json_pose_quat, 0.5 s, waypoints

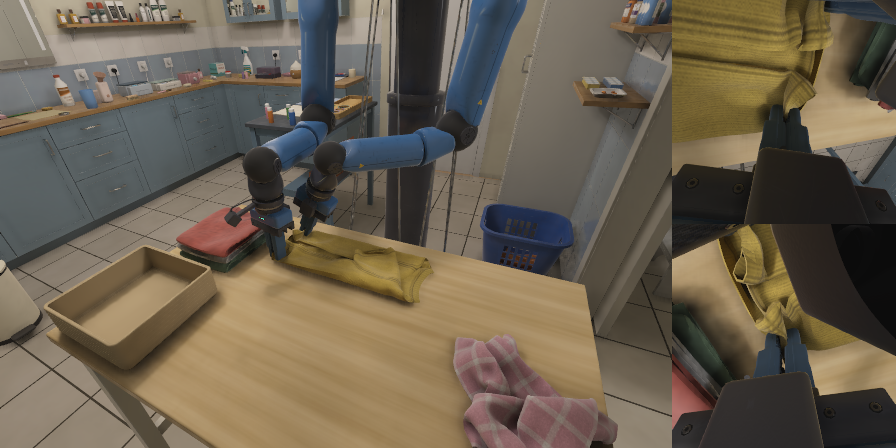R 467 -152 816, 1 1 -100, 20 98 1, 8. L 357 -139 822, 0 -39 -92, 0 -92 39, 5. Base. Camera 951 287 1284, -74 -42 -53, -46 89 -5
{"right": {"position": [0.467, -0.152, 0.816], "rotation": [0.003, 0.101, 0.995, 0.003], "gripper": 0.008}, "left": {"position": [0.357, -0.139, 0.822], "rotation": [0.197, 0.980, 0.002, 0.000], "gripper": 0.005}, "base": [0.000, 0.000, 0.000]}

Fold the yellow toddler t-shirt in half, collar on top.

{"right": {"position": [0.469, -0.138, 0.856], "rotation": [0.012, 0.113, 0.990, 0.089], "gripper": 0.007}, "left": {"position": [0.355, -0.130, 0.855], "rotation": [0.143, 0.989, 0.006, 0.032], "gripper": 0.006}}
